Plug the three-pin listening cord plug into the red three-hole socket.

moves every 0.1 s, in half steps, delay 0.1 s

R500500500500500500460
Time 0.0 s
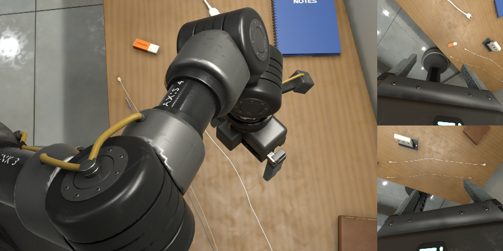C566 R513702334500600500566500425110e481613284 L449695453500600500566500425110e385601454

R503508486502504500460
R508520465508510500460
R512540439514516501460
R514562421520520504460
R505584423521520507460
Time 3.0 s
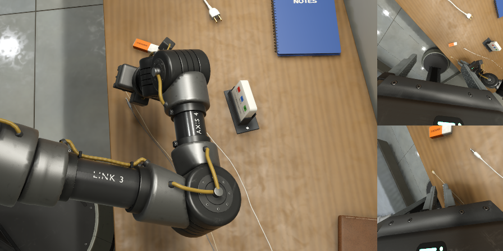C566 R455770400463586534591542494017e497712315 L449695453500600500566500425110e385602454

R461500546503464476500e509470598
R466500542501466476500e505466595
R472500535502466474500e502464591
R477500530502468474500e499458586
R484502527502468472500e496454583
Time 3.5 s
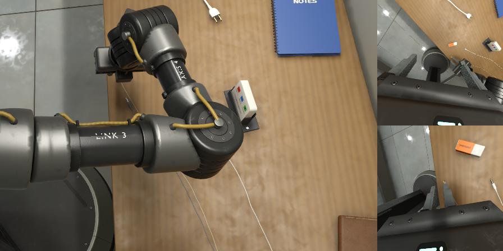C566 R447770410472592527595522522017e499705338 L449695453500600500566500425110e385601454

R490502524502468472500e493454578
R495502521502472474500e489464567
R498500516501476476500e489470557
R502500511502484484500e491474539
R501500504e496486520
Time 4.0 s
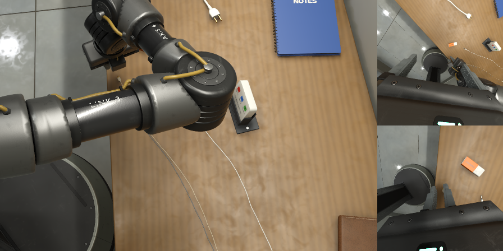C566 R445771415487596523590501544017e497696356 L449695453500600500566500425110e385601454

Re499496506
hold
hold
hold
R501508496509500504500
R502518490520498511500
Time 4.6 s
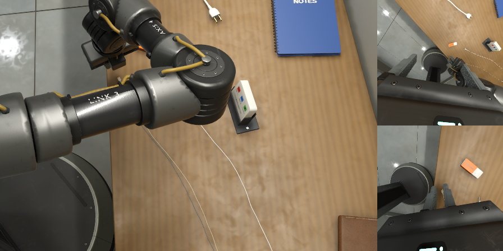C566 R446771416488597523589500546017e497694358 L449695453500600500566500425110e385601454

R506526483529496517500
R507526485533496518500
R507528487535496518500
R504526493533498518500
R505524495529498517500
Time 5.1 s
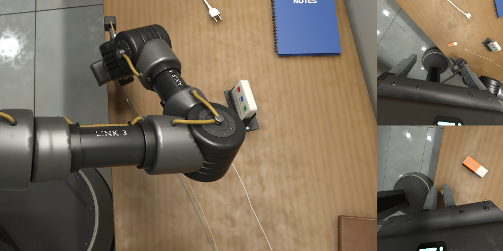C566 R446776413476587542588500548017e499705335 L449695452500600500566500425110e385601454

R505518497524498512500
R503514497517498508500
R500510498
R500506502
hold
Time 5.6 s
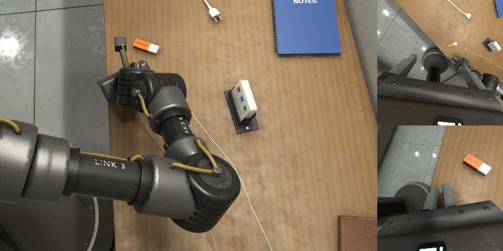C566 R447781412468577556587500550017e497712319 L449695453500600500566500425110e385601454

hold
hold
R500500502500500500497
hold
R500500502500500500497
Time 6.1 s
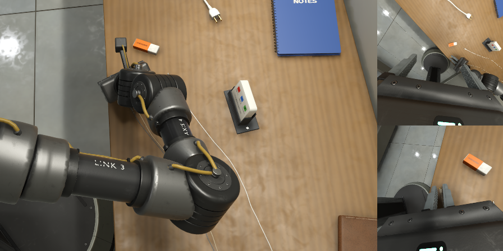C566 R447781412468577556587500550014e497712319 L449695453500600500566500425110e385601454

hold
R498500502500500500497
hold
R500498500500500500497
hold
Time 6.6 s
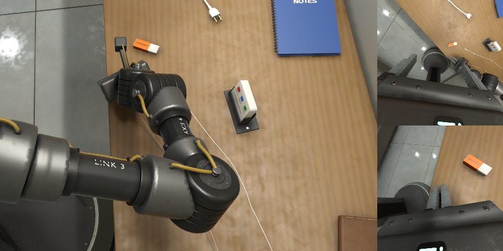C566 R447781412468577556587500550007e496713319 L449695453500600500566500425110e385601454

R500500500
R500500500500500500509
hold
hold
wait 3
R500494500502506498500
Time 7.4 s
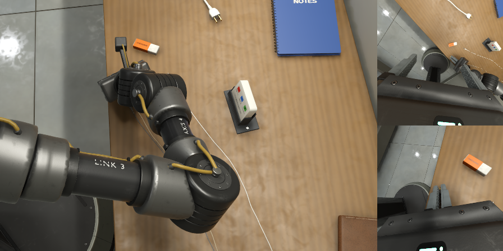C566 R447781412468577556587500550007e497712319 L449695453500600500566500425110e385601454

R502486500502514498500
R505478497505522497500
R511472496509526496500
R518468494511532496500
R526464492511536496500
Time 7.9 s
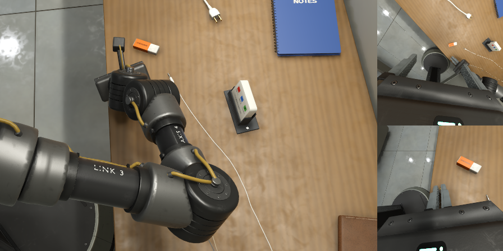C566 R449776412478575563593496536007e496713315 L449695453500600500566500425110e385601454

R535464490511540496500
R542466487512538494500
R546468486512538494500e490504455
R553470483512538494500e488504454
R557470482513540495500
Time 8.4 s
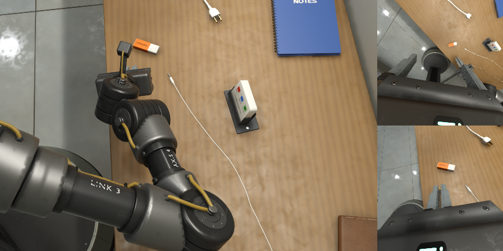C566 R458768409503569573599491505007e494714304 L449695453500600500566500425110e385601454

R562474479512540494500
R566474480512538494500
R570476479512538494500
R570478479512538494500
R573480478512540494500
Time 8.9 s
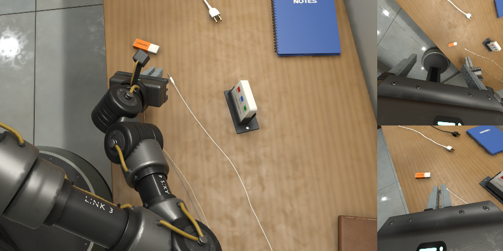C566 R474762404529561573595488472007e489717294 L449695453500600500566500425110e385601454

R575482478512540494500
R576484480512540494500
R576486480512540494500e454556504
R574488482512540494500e453560516
R574490482512540492500e451564528
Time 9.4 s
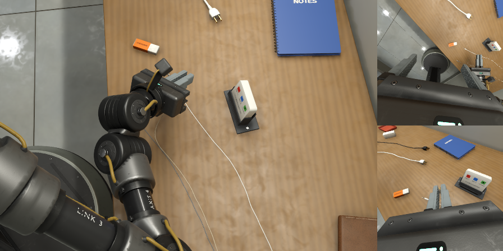C566 R491758399554553565581489442007e480727289 L449695453500600500566500425110e385601454

R571492483512540492500e448568539
R569494485512540492500
R564496488512540494500
R560498489512540494500e439564568
R555500492512540494500e431566577
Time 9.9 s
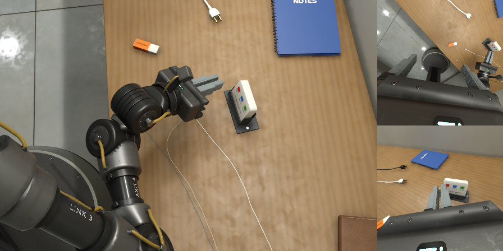C566 R507756394574545550558493419007e469740298 L449695453500600500566500425110e385601454

R548502495512540492500e424564583
R542504497512540494500e425554588
R529504498509534496500e430542581
R520504501507528495500e439530568
R510502502e461518545
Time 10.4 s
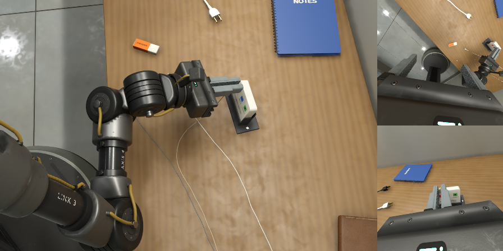C566 R517757393588539528531499405007e453753316 L449695453500600500566500425110e385601454

Re481508520
hold
R500500502500500500500
hold
hold
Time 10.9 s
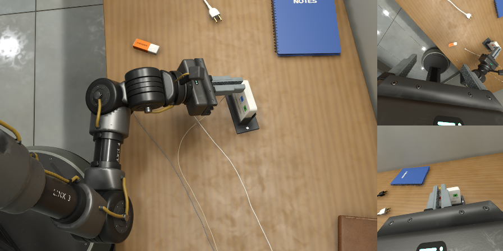C566 R518757393589537524526500404007e448756321 L449695453500600500566500425110e385601454

hold
R506504501
R512510503e496500499
R513512505e490502500
R513514507e487504501
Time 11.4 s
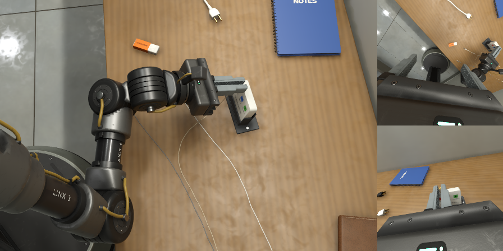C566 R520759394590538524526500403007e448756321 L449695453500600500566500425110e385601454

R513512505e492504500
R514512503e492504500
R512510503e489504502
R508512502e487504501
R504512501
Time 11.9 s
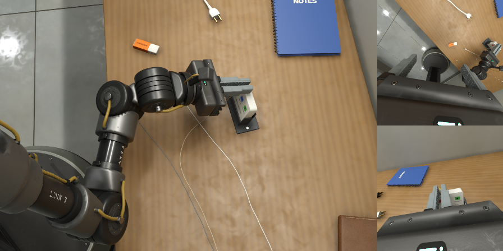C566 R523762395589538524526500403007e446757321 L449695453500600500566500425110e385601454

R502512500
R500508500
hold
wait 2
R498500500500500502490
R496496499
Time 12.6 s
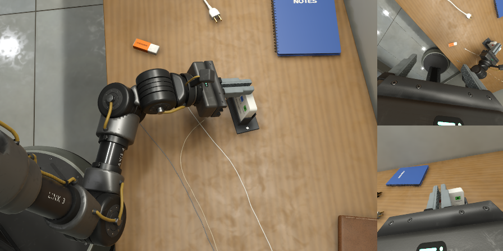C566 R523763395590537524526500404007e445757321 L449695453500600500566500425110e385601454

R486490497
R477486495
R470486495e467510511
R470490495e451512516
R470498497e445514516
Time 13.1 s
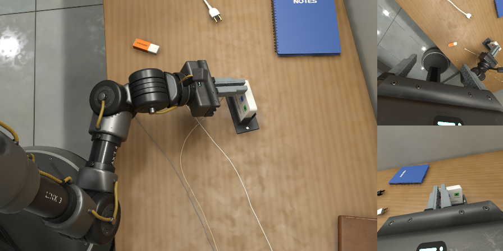C566 R519761394589538525526500404006e442758322 L449695453500600500566500425110e385601454

R469506499e450512511
R476516505e459508509
R484520509e468506507
R496520509
R503516507
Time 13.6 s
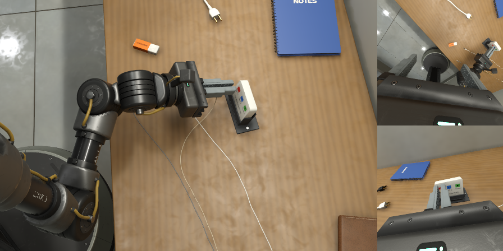C566 R513763395589538524526500403006e431761325 L449695453500600500566500425110e385601454

hold
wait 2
R500500500
hold
R502500500
R506500501
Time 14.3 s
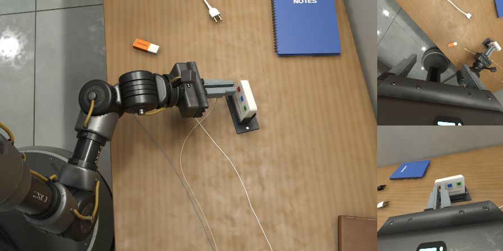C566 R514765395589538524526500404006e431761325 L449695453500600500566500425110e385601454

R508502502
R508504502
R506504501
R506502501
R505502503
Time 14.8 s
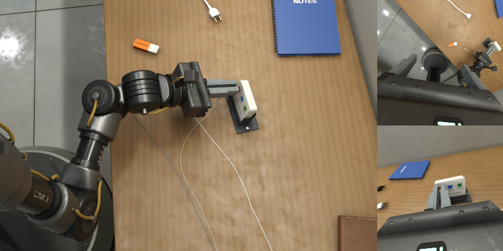C566 R516766396589538524526500403006e432761325 L449695453500600500566500425110e385601454

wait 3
R503500503
R505500503
hold
R507500504500500498500
hold
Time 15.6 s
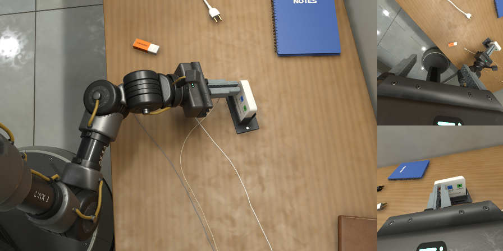C566 R516766396589538524526500403006e432760325 L449695453500600500566500425110e385601454

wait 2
R507500504
R509502504
R511502505
R511502505
hold
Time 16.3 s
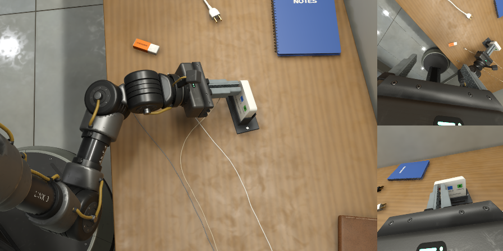C566 R517766396590538524526500403006e433760325 L449694453500600500566500425110e385601454

hold
R503502503
R500500502
R498500502
R496500501
hold
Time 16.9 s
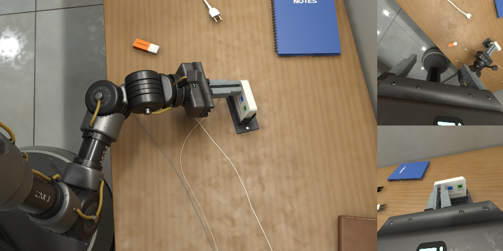C566 R517766396590537524526500403006e432760325 L449695453500600500566500425110e385601454

hold
hold
R498500502
R500500502500500502516
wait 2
R500500500
R500498500500500500533
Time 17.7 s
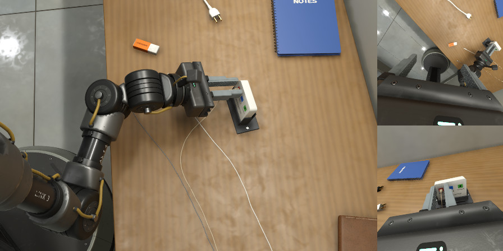C566 R517766396589538524526500403022e432760325 L449695453500600500566500425110e385601454

R497492497
R494482499499500504500
R494466499498500508500
R496450499497500512500e491498549
R502438500497500514500e478494581
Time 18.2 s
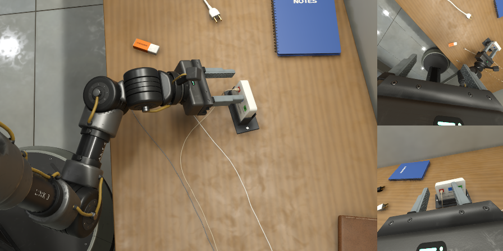C566 R516763396589540524526500403055e432760327 L449695453500600500566500425110e385601454

R509432504497500514500e469488610
R517434506495500511500e477478620
R519444506496500509500e487472612
R514466503e496478571
R506486501
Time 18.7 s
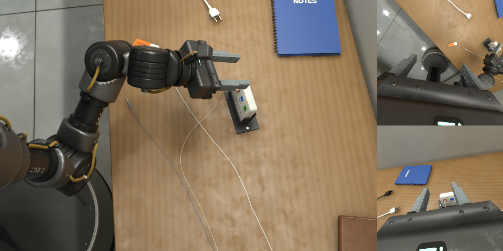C566 R519748397584549523527500404055e428757350 L449695453500600500566500425110e385601454

hold
hold
hold
hold
hold
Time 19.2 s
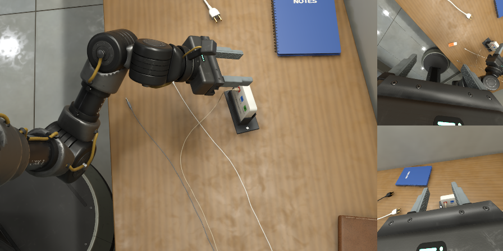C566 R519746397584550523526500403055e427755354 L449695453500600500566500425110e385601454

hold
hold
hold
hold
hold
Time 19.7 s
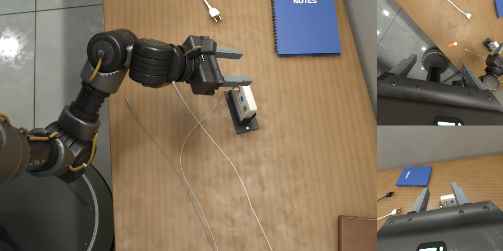C566 R519746397584550523526500403055e428755354 L449695453500600500566500425110e385601454

hold
hold
hold
hold
hold
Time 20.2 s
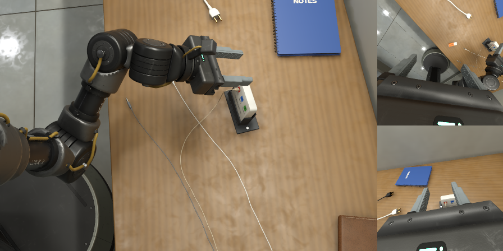C566 R519746397584550523526500403055e428755354 L449695453500600500566500425110e385601454

done
